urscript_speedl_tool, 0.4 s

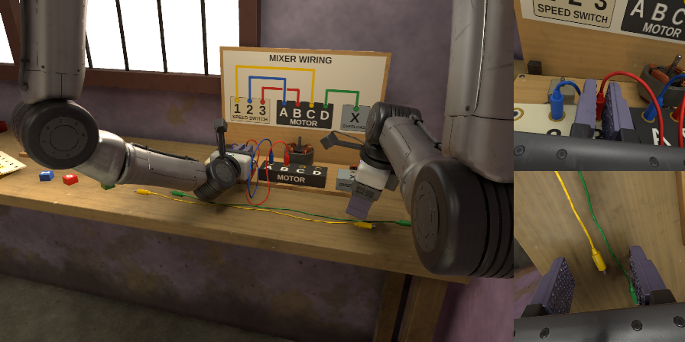R 208 359 627, -13 97 21, 43 -14 89, 60. L -27 350 858, 38 -1 92, 92 0 -38, 11. Base. Camera 421, 0 43 91, 100 0 0

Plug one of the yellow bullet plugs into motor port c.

speedl(in_tool([-0.012, -0.008, 0.057, 0.30, -0.37, -0.33]), a=5) # right
rq_move(199) # right
speedl(in_tool([0.009, 0.000, 0.005, 0.01, 0.02, 0.00]), a=5) # left
rq_move(254) # left
set_base([0.000, 0.000, 0.000])
